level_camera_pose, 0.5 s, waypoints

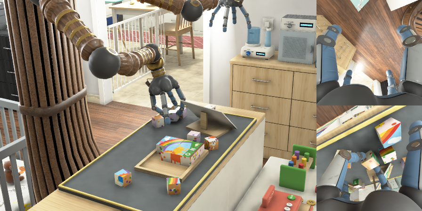R 33 751 1773, 28 95 -13, 95 -30 -11, 38, tips 0 -28 179, 134 0 167, 0 29 179, -135 0 167. L 384 512 2457, 0 100 0, -39 0 -92, 195, tips 0 110 179, 110 0 179, 0 -110 179, -110 0 179. Base. Camera 801, -1 37 93, 100 4 0
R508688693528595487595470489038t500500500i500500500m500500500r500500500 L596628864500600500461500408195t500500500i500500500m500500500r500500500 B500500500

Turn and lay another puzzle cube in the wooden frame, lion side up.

R507689694529595492596471501037t500499500i499500500m500501500
